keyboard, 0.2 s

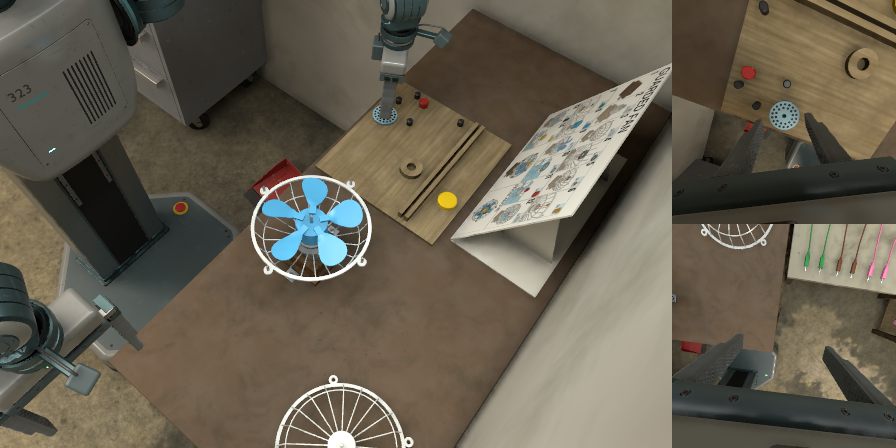R -295 715 166, 0 100 0, -63 0 -78, 128. L 137 890 814, 0 100 0, -15 0 -99, 66. Base. Camera 952, 3 87 49, 100 -3 0

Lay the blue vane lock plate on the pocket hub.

L> f12 s1
